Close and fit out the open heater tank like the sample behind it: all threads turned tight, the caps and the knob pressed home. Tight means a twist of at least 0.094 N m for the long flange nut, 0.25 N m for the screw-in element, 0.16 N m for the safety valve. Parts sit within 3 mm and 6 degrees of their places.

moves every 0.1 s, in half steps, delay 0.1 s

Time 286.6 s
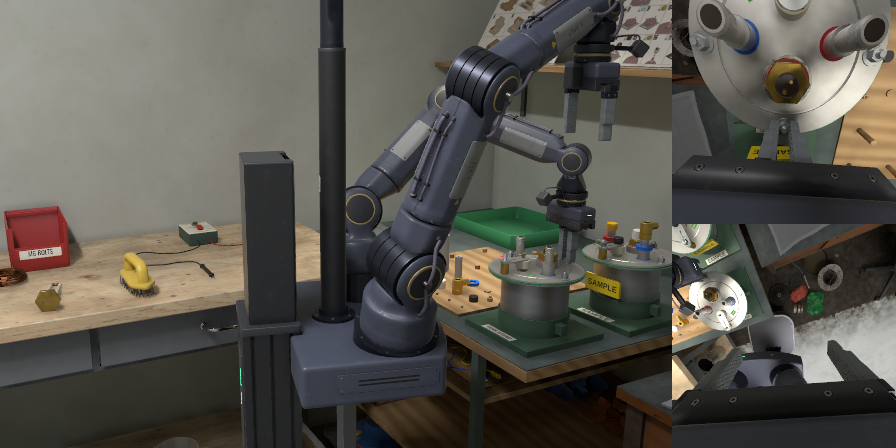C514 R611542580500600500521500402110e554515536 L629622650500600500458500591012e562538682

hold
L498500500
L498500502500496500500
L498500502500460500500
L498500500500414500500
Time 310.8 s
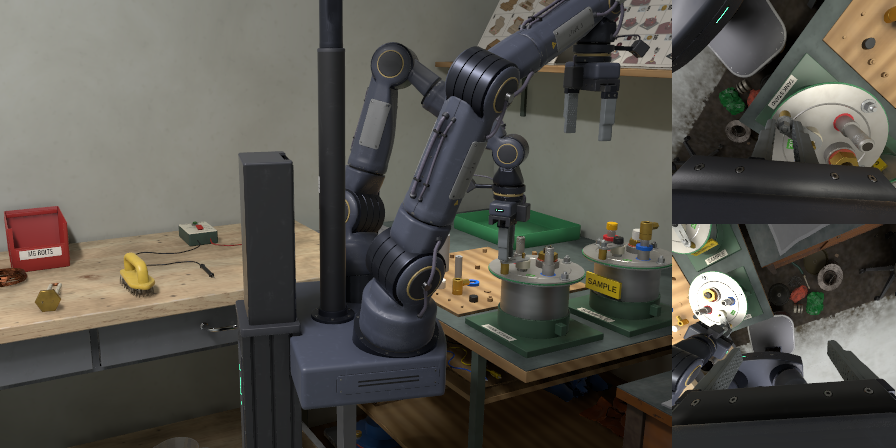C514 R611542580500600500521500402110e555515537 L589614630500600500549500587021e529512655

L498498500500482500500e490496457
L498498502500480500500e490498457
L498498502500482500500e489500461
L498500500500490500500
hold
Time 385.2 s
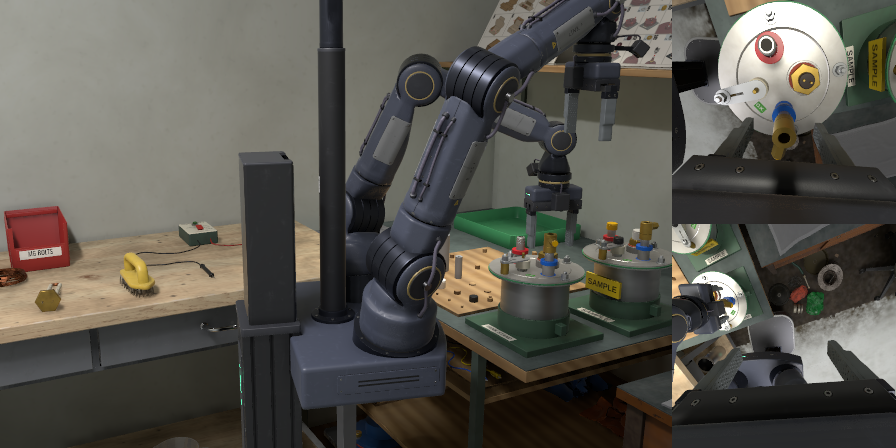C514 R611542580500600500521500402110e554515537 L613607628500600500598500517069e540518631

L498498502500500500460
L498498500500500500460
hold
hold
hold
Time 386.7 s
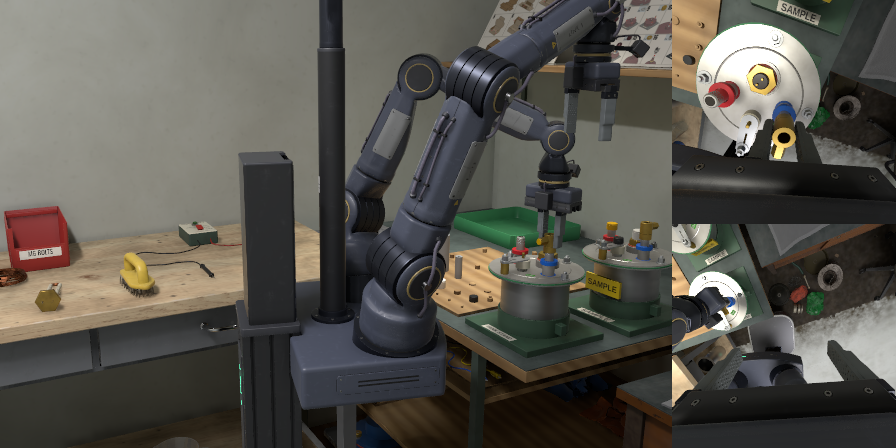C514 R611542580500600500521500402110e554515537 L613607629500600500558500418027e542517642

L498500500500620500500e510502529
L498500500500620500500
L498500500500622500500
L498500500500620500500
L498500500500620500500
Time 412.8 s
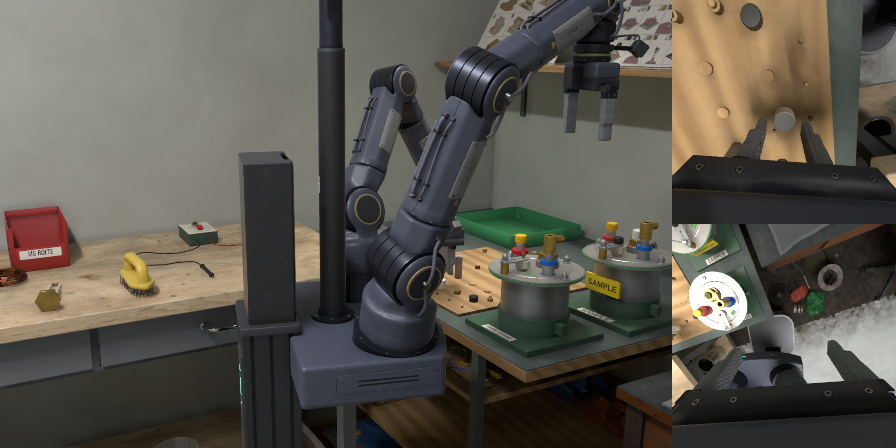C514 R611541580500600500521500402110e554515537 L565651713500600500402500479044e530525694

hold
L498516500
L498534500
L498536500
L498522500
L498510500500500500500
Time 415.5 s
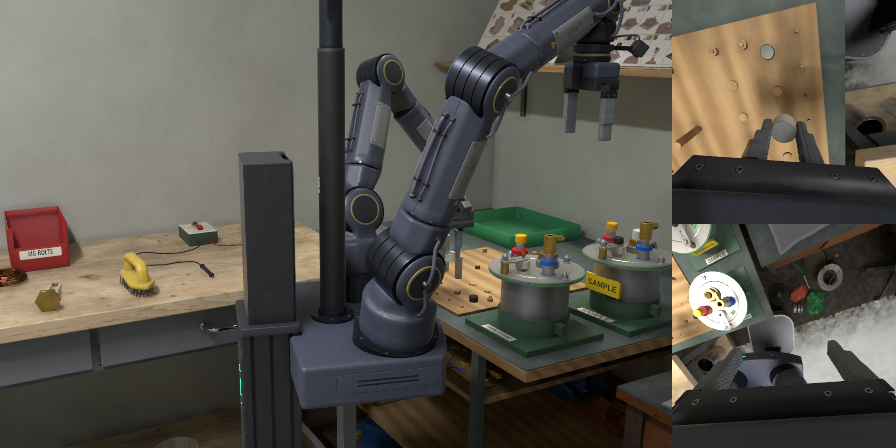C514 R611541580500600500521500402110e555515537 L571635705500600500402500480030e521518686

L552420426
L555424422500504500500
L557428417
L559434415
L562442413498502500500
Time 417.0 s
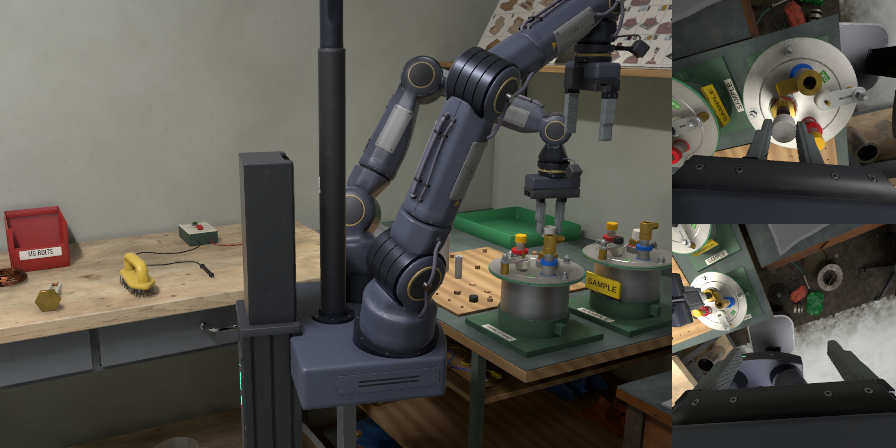C514 R612542580500600500521500402110e554515537 L616605644500600501401500487030e546521667

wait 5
L498498502
hold
hold
hold
L496502502
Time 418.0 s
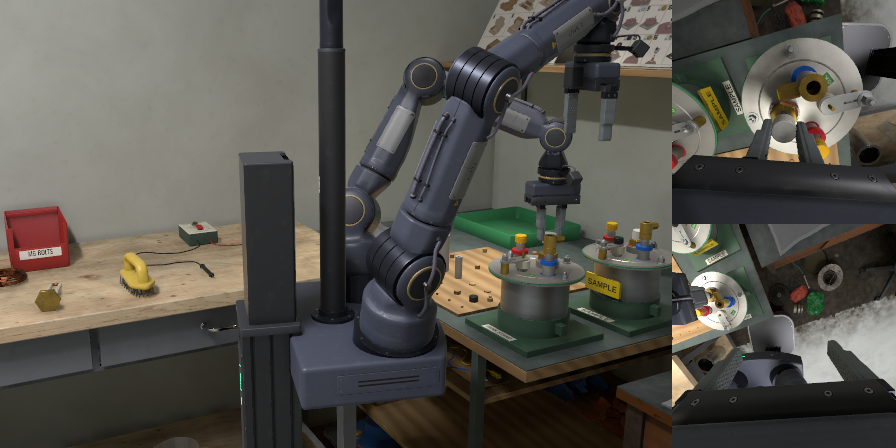C514 R611542580500600500521500402110e554515537 L616608644500600500401500486030e547521667

L498506502498500500500
L498508502
L498508500
L498508500
L498508500
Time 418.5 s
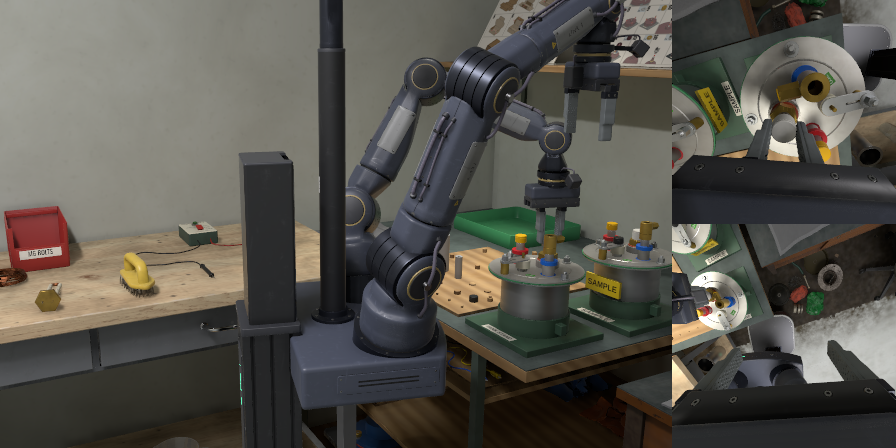C514 R611542580500600500521500402110e554515537 L616610644500600500401500487030e547521667

L498510500
L498510500
L498508502
L498508502
L498508500
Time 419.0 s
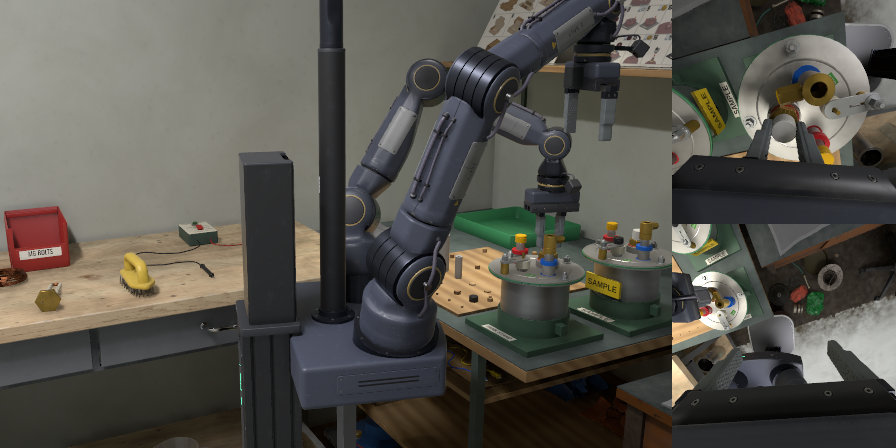C514 R611542580500600500521500402110e554515537 L616612644500600500401500486030e548522667

L498506500
L498502500
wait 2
L498506500
L498512500
L498518500
L496522500
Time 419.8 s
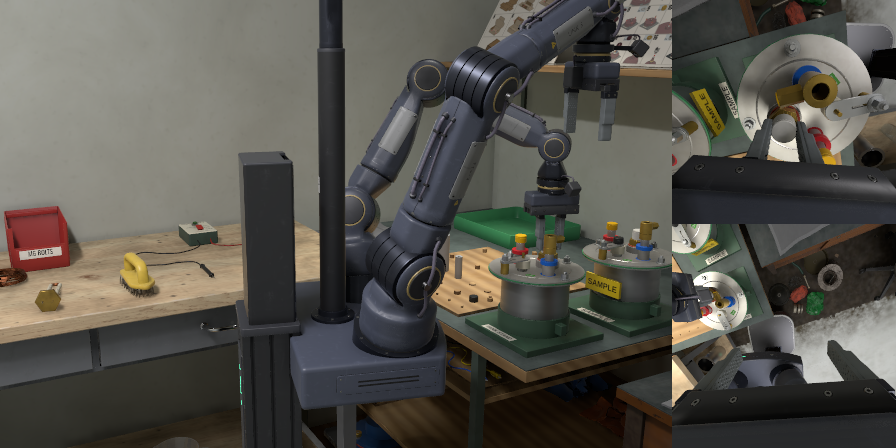C514 R611541580500600500521500402110e554515537 L616614644500600500401500486030e549522667

hold
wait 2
L498514502
L498508502
L498502502
L498496502
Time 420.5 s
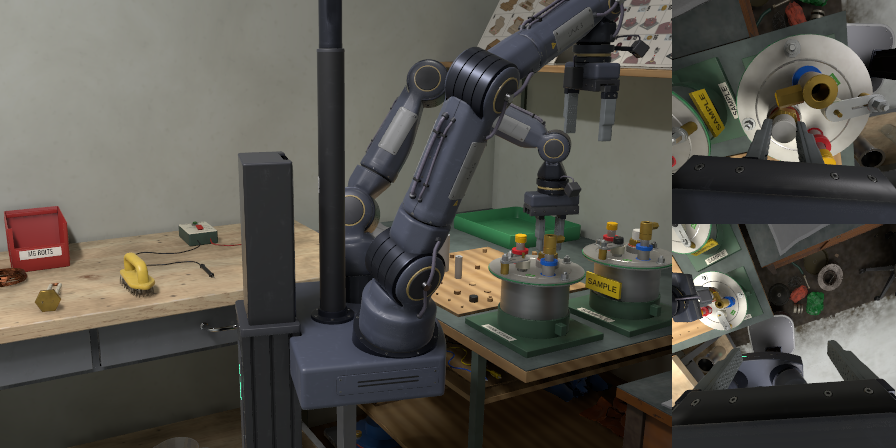C514 R611542580500600500521500402110e555515537 L616614644500600499401500486030e549522667

hold
hold
L498494500
hold
hold
L498498500500500500500
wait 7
L498498500500500500510
hold
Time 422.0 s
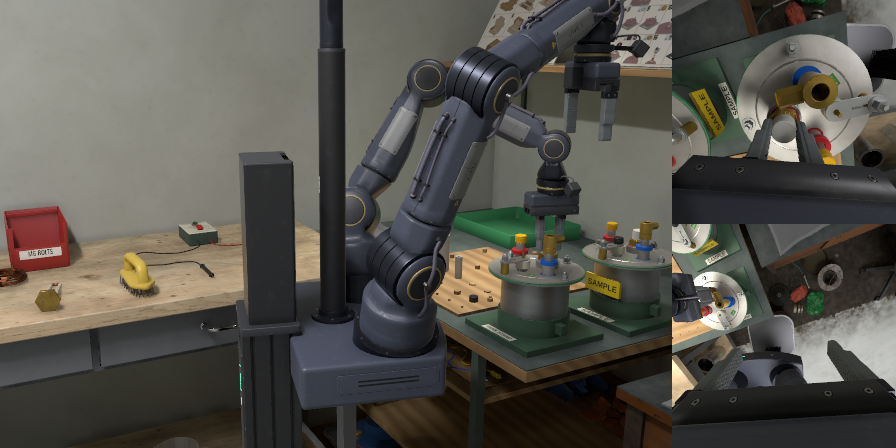C514 R611542580500600500521500402110e554515537 L616614644500600499401500486030e549522667

hold
hold
hold
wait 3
L496478502
L491456507
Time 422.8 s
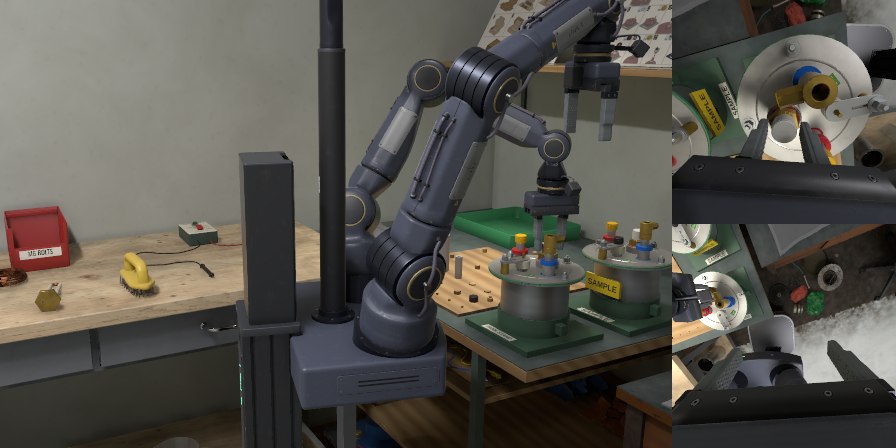C514 R611542580500600500521500402110e554515537 L616614644500600499401500486040e549522667

L478438524
L462436547
L442456571
L428490586
L426524590502500502500
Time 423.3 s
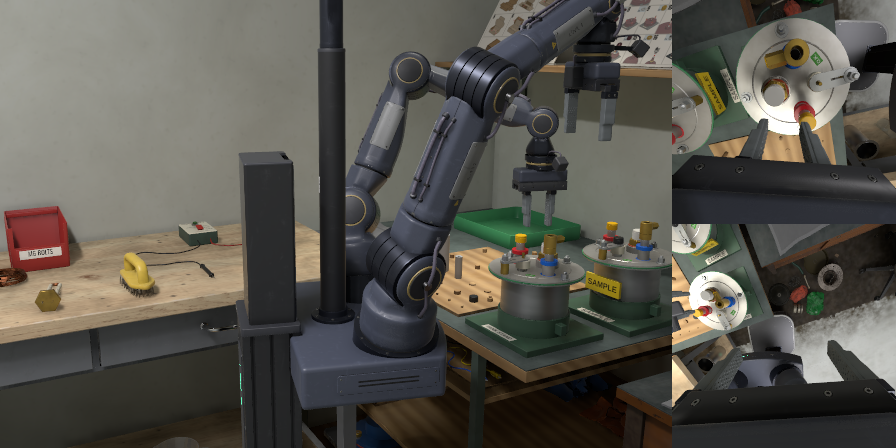C514 R611542580500600500521500402110e554515537 L609601653501600499401501486040e537518672

L430546586
L435566579
L442580571
L449592562
L455600554
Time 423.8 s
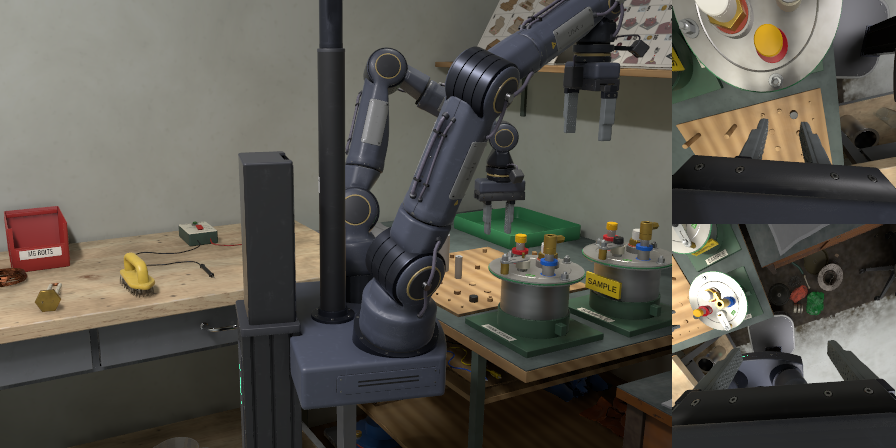C514 R611541580500600500521500402110e555515537 L592614674500600500401500487040e525516679

L464606541
L471610530
L480606520
L489592511
L494566505500500498500
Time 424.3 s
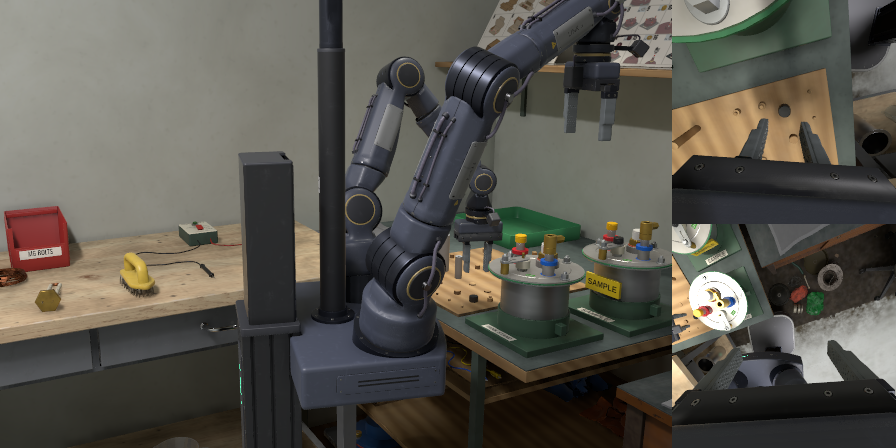C514 R611542580500600500521500402110e555515537 L584640684499600500401499486040e536522684

L496542502
L498518500
hold
hold
hold
L498500500
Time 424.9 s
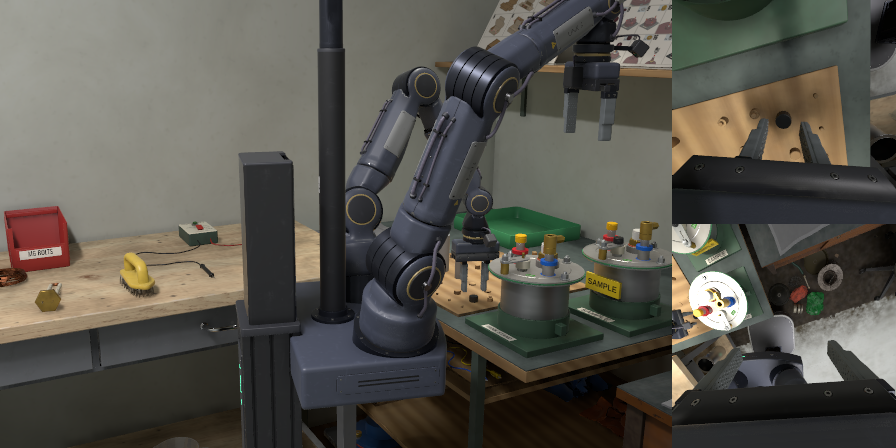C514 R611542580500600500521500402110e554515537 L583653686500600500401500487040e543526686

L498500500500500500495
hold
hold
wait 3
L498506498
L500522500
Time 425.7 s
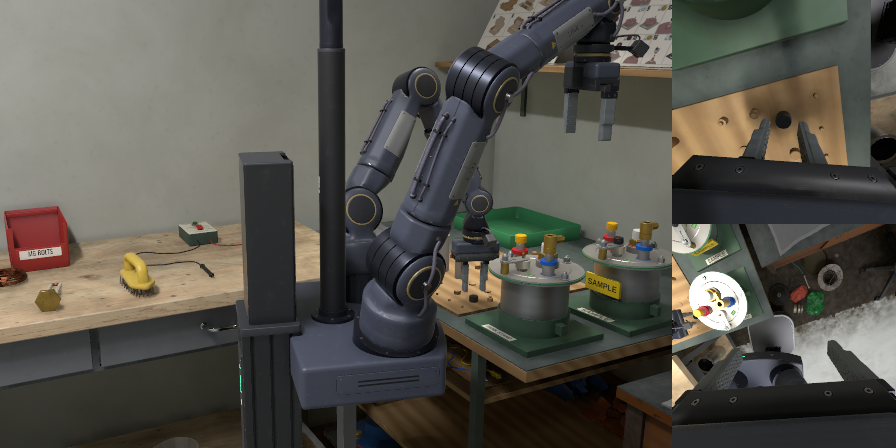C514 R611542580500600500521500402110e554515537 L583653686500600500401500487035e544527686

L500530500
L500526502
L498514500
hold
hold
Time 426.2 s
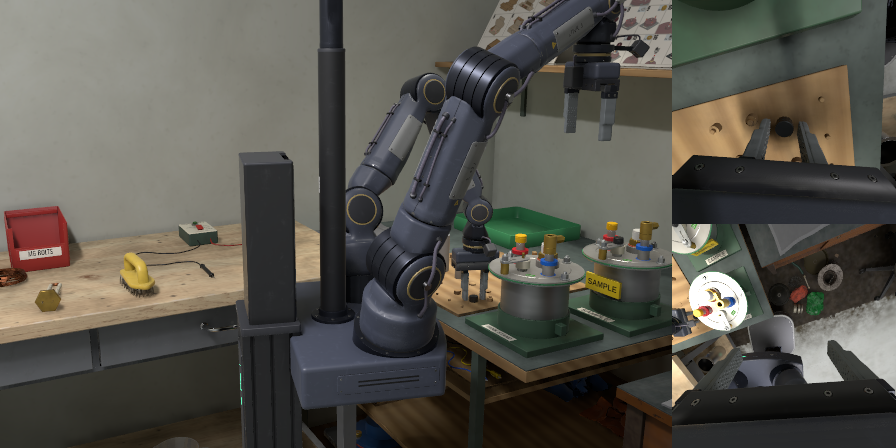C514 R611542580500600500521500402110e554515537 L583659686500600500401500486035e548530687

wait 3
L500498498
hold
hold
L498500498
hold
L498500500500500500465
L498498500
hold
hold
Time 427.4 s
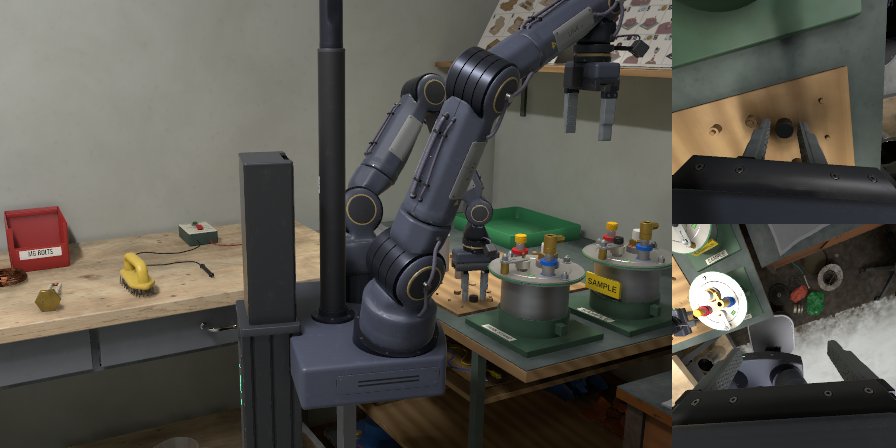C514 R611542580500600500521500402110e554515537 L583659686500600500401500487035e549530687

hold
hold
hold
hold
L498480500
L498454498
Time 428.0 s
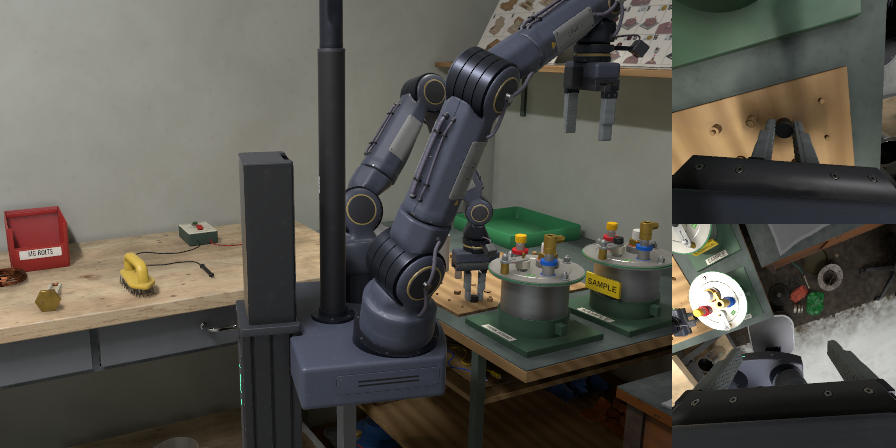C514 R611542580500600500521500402110e554515537 L583659686500600500401500487022e549530687

L498420496
L499394494
L503378488
L506376480
L511378467
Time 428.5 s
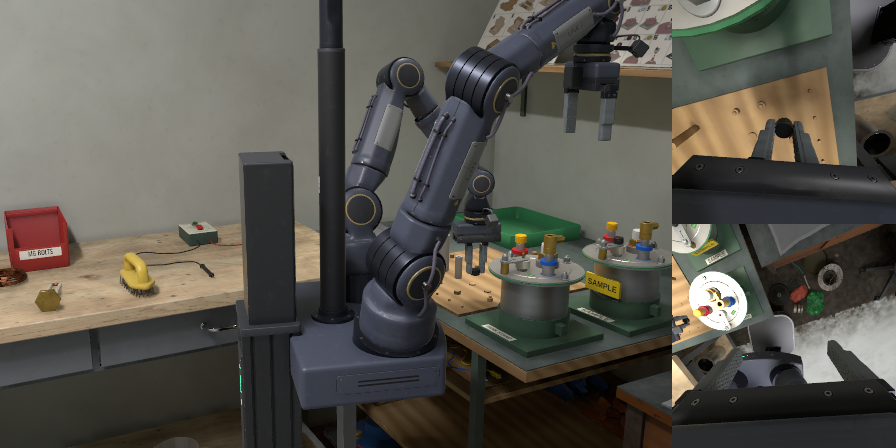C514 R611541580500600500521500402110e554515537 L584637684500600500401500487022e531520684

L514380453500498500500
L519390437500496500500
L525402424
L532422406500496502500
L535442393500496502500
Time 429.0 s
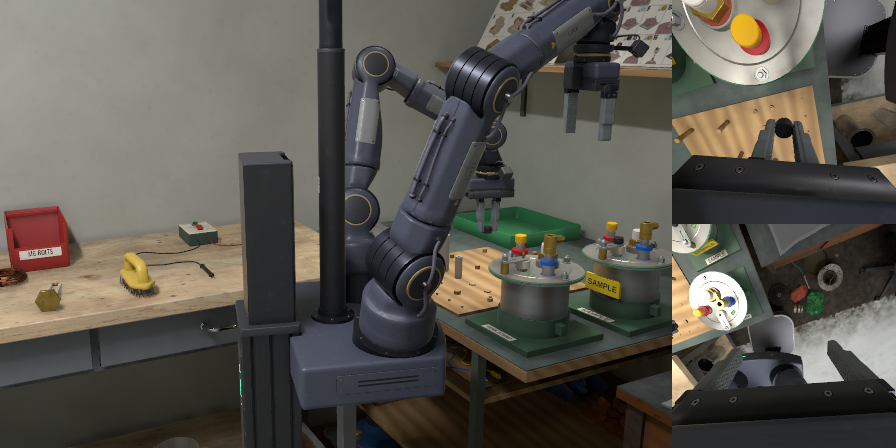C514 R611541580500600500521500402110e555515537 L588608671501600500401501485022e518515679

L538470383500494500500e551500466
L538498385
L533524392500496500500
L527542414498496500500
L517546447
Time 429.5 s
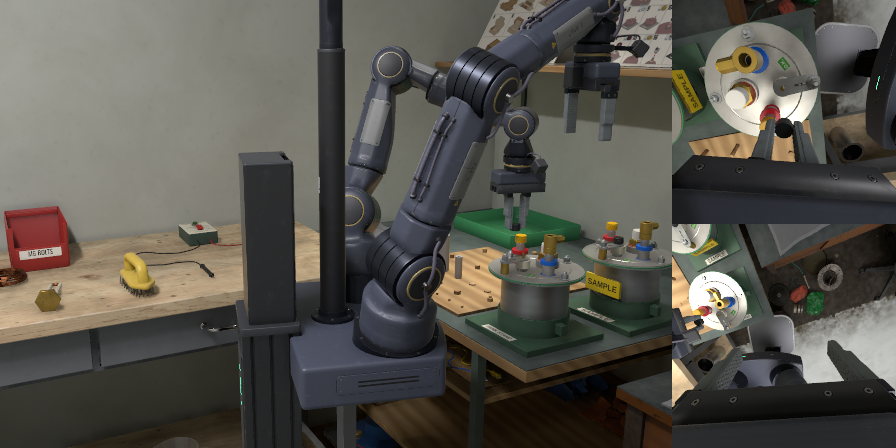C514 R611542580500600500521500402110e555515537 L598602642499600501402500481022e531515671

L506538476
L498520496
hold
L498500502
L498500500
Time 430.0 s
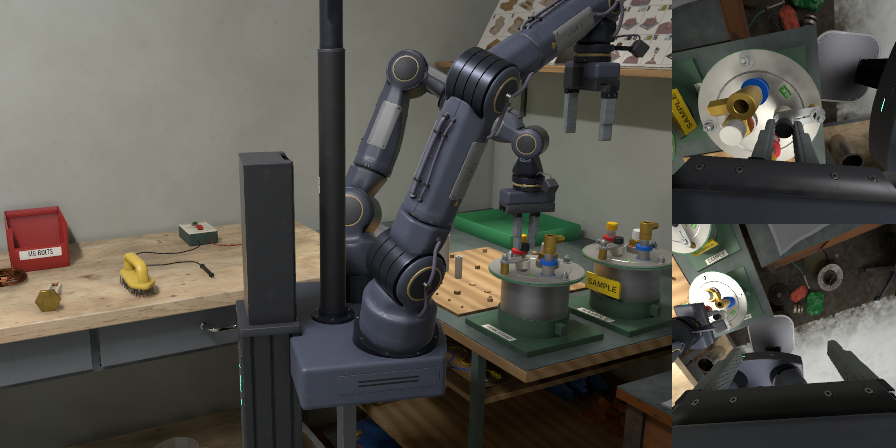C514 R611542580500600500521500402110e554515537 L600610635500600500402500480022e538517668

hold
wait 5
L498502502
L500508502
L500510502
L498510502
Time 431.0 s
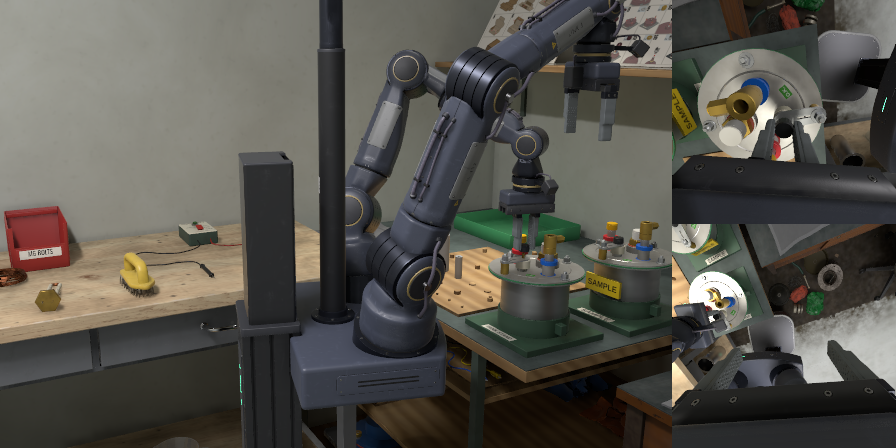C514 R611542580500600500521500402110e555515537 L601611635500600500402500480022e538517668

L496510500
L496514500
L498500500
hold
hold
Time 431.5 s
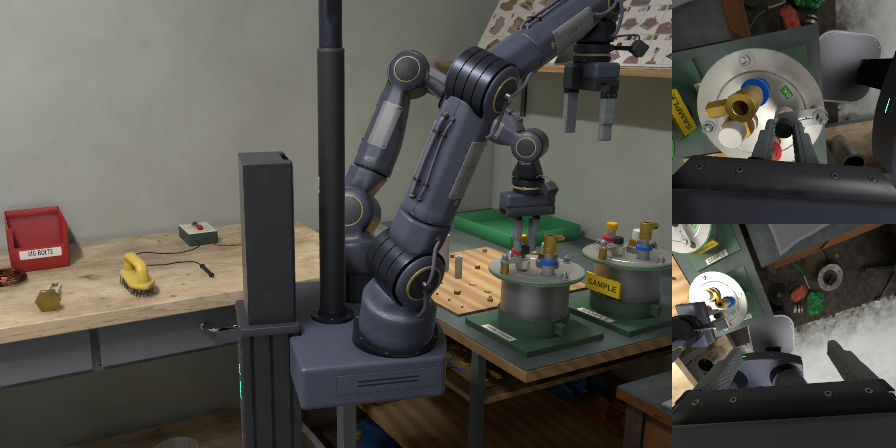C514 R611542580500600500521500402110e555515537 L601612636500600500402500480022e539517667

hold
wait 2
L496500500
hold
L496502500
hold
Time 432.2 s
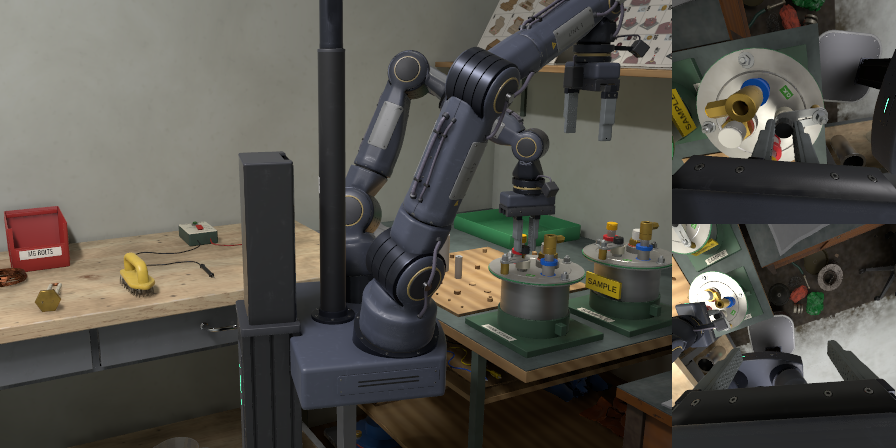C514 R611542580500600500521500402110e555515537 L601612636500600500402500480022e539517668

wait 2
L498502500
hold
L498502502
L500502500
L500502498
L498500498
L498500498
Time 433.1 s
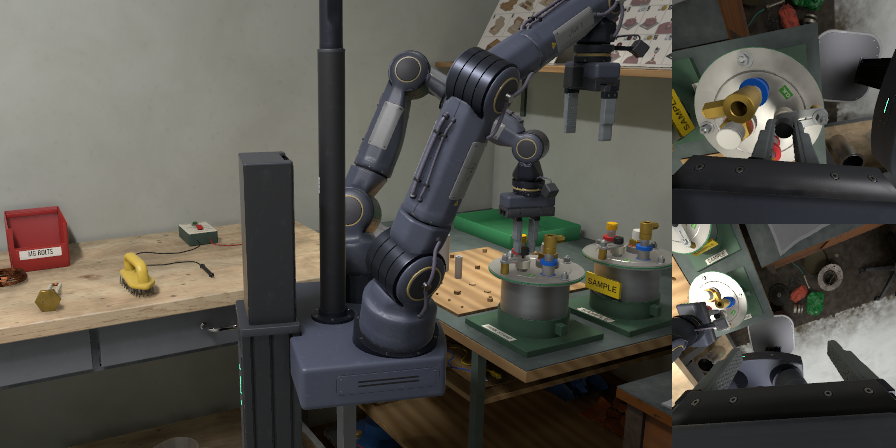C514 R611542580500600500521500402110e555515537 L601613636499600500402499480022e539518667

L498502498
L498502498500500500500
L498504500
hold
L498504500500500500500
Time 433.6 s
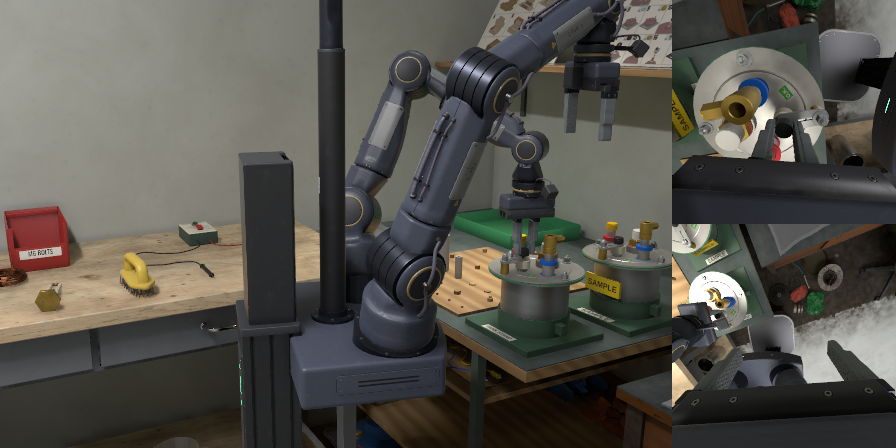C514 R611542580500600500521500402110e555515537 L601614636500600500402500480022e539518667

hold
L498502500
L498502500
L498504500
L498504500
L498506500
hold
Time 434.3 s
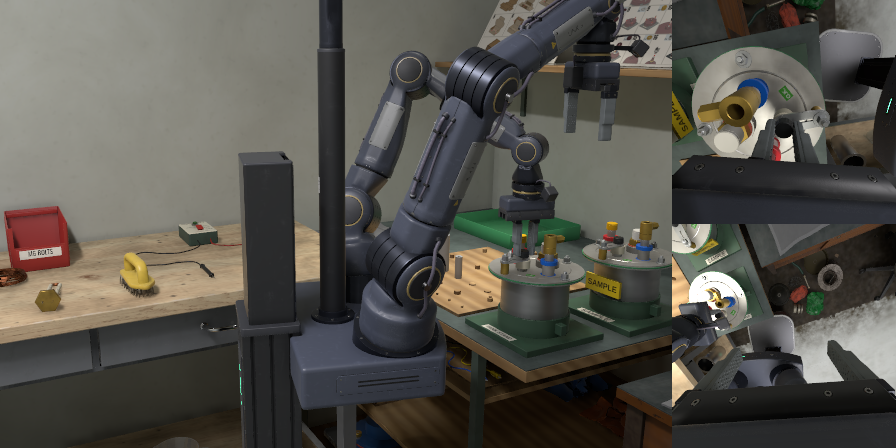C514 R611541580500600500521500402110e555515537 L601614636500600500402500480022e540518667

L498504502
hold
L496502502502500500500
hold
L498498500500500500500
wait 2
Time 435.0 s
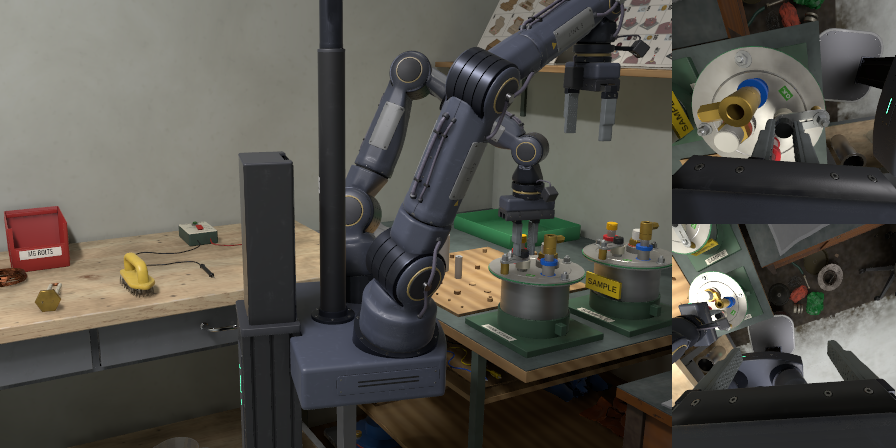C514 R611542580500600500521500402110e555515537 L601614636500600500402500480022e540518667

L498500500
hold
hold
L498506500
L498512500
L498518500
L498522500
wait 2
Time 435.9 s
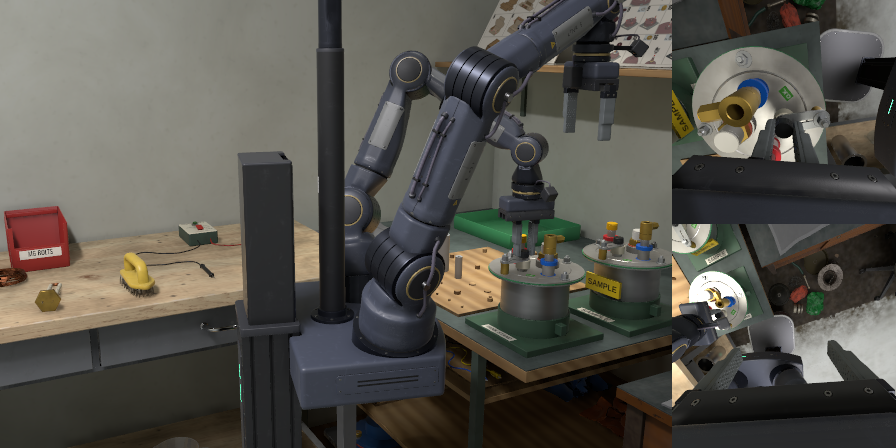C514 R611541580500600500521500402110e555515537 L601615636500600500402500480022e540518667

hold
L498510502
L498502502
L498500502
hold
hold
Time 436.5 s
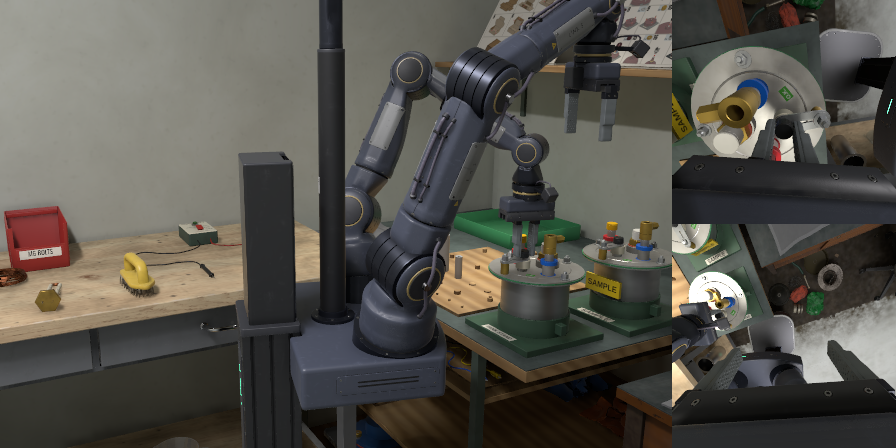C514 R612542580500600500521500402110e555515537 L601615636500600500402500480022e540518667

L498500500500500500510
L498500500500500500508
hold
hold
hold
hold
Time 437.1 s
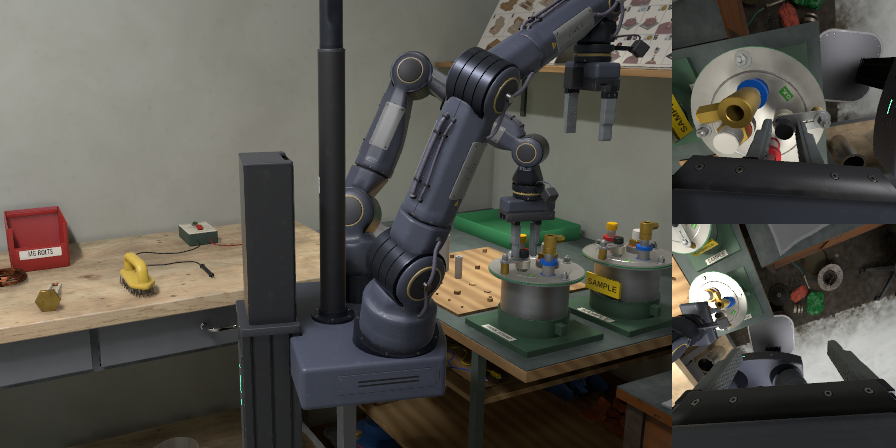C514 R611542580500600500521500402110e555515537 L601615636499600500402500480030e540518667

L498494500
L498486500
L498480500
L498480502498500498500
L498486502
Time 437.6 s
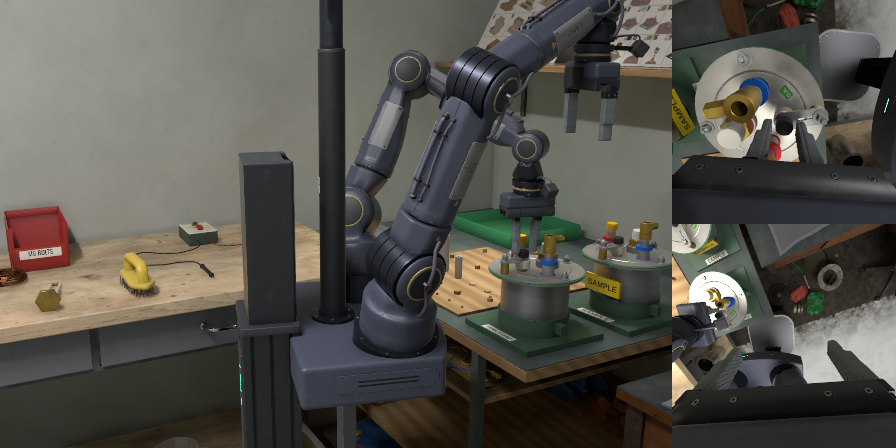C514 R611541580500600500521500402110e555515537 L601612636500600500402500480030e539517667

L496492502
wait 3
L498500500
hold
L498500500
hold
hold
L498500500500500500479
hold
hold
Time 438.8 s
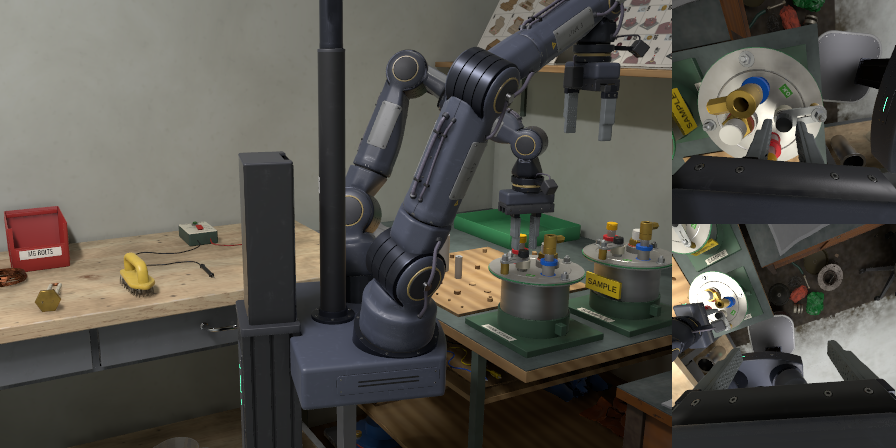C514 R611542580500600500521500402110e555515537 L600611636500600500402500480030e538517668

hold
hold
hold
L498502502
L498508502
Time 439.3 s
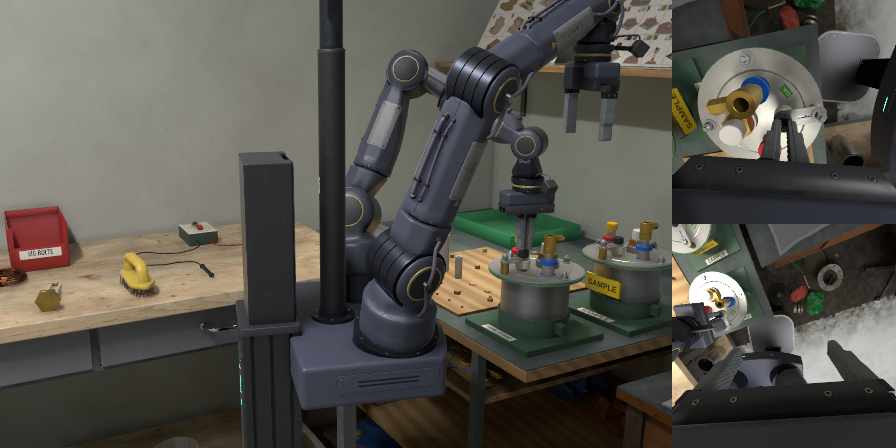C514 R611542580500600500521500402110e555515537 L601611636500600499402500480008e538517668

L498514500
L498518500
L498526500
L498532500
L498534500
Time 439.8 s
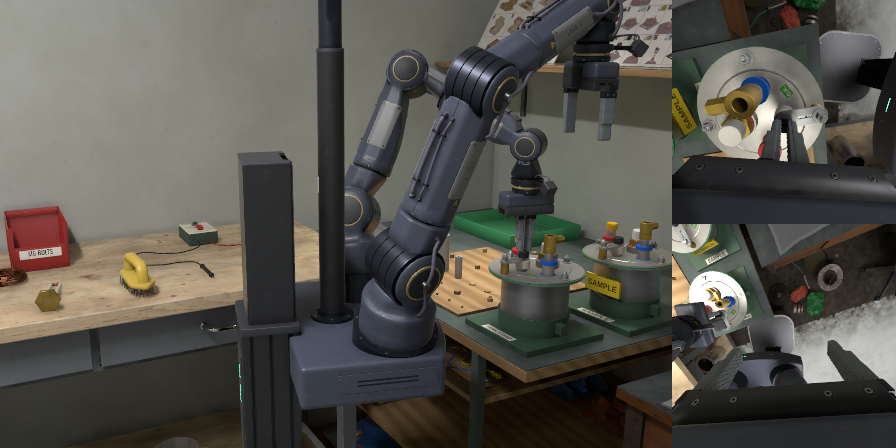C514 R611541580500600500521500402110e555515537 L600612636501600500402501480008e538517668

hold
L498528500
L498516500
L498506500
L498496500
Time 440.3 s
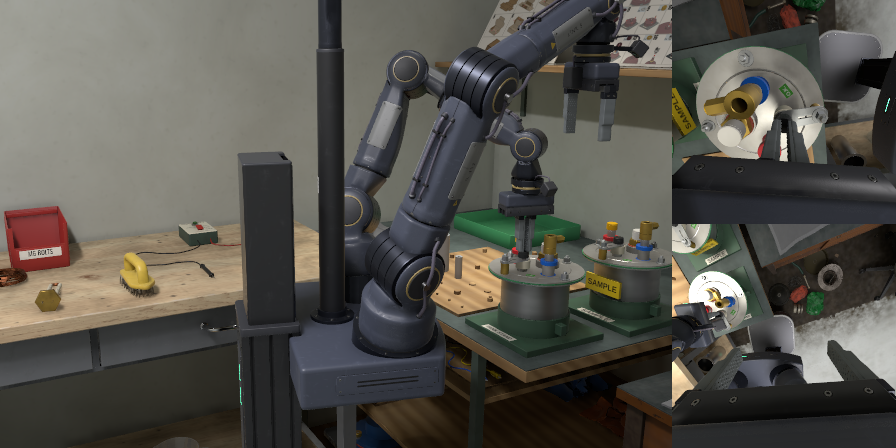C514 R611542580500600500521500402110e555515537 L600612636500600500402500480008e538517668

L498492500
hold
hold
hold
L498498500
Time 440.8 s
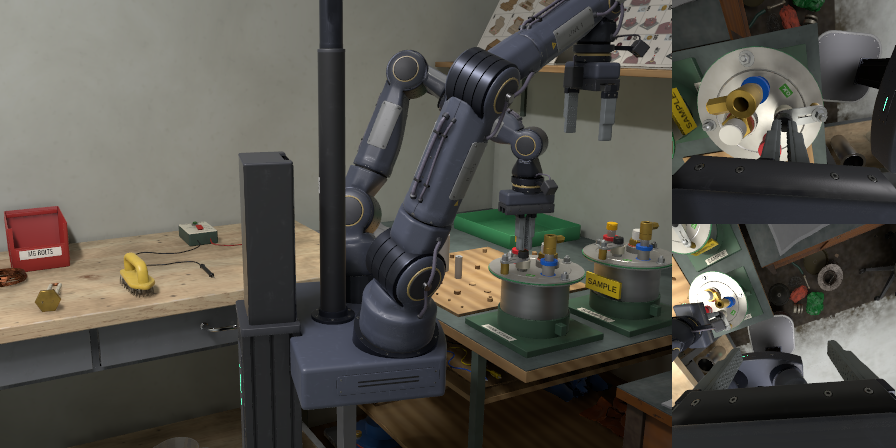C514 R611541580500600500521500402110e555515537 L600611636500600500402500480008e538517668

hold
L498498500500500500523
hold
hold
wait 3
L498500500
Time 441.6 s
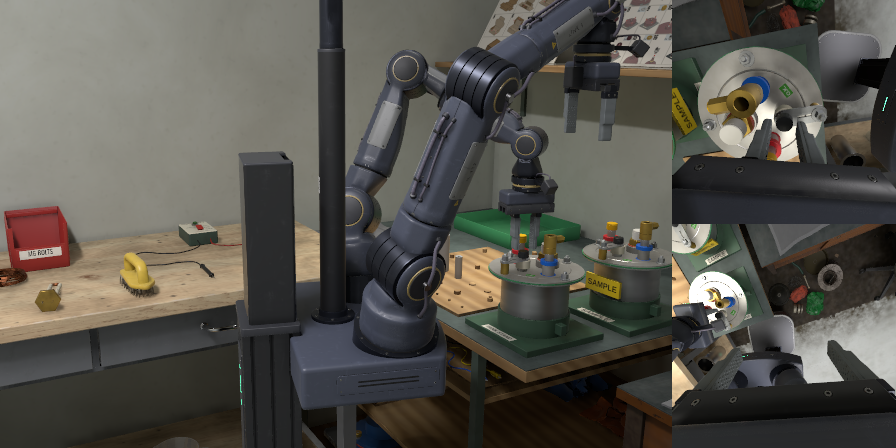C514 R611541580500600500521500402110e555515537 L601611636500600499402500480031e538517668

L498508500
L498514500
L498518500
L498516500
hold
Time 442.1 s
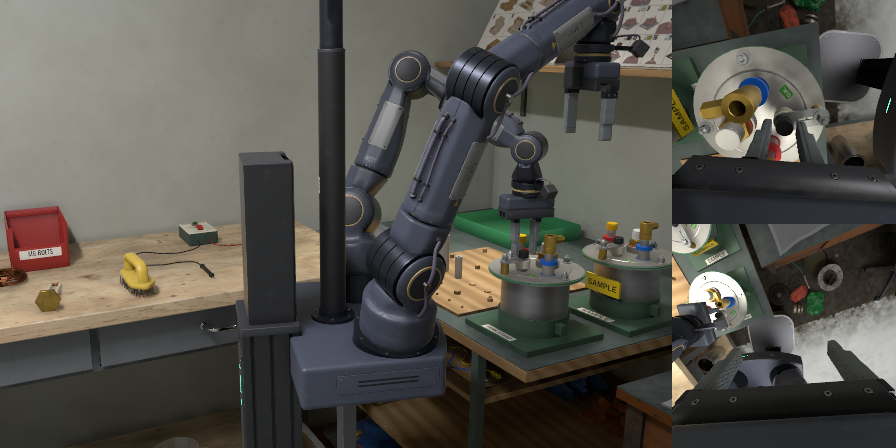C514 R611542580500600500521500402110e555515537 L601614636500600500402500480031e539518668

hold
hold
hold
L498500500500500500469
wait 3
L498498500
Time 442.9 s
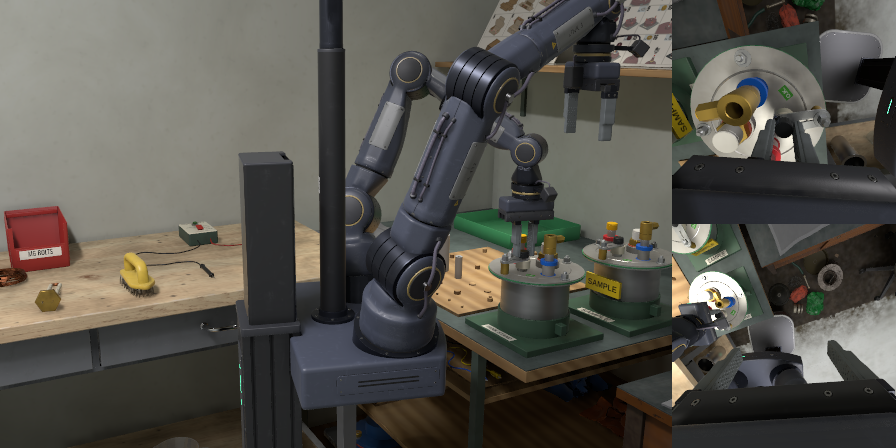C514 R611541580500600500521500402110e555515537 L600615636500600500402500480022e540518668

hold
hold
hold
hold
hold
L498496500
hold
hold
hold
L498494500
hold
hold
L498494500500500500510
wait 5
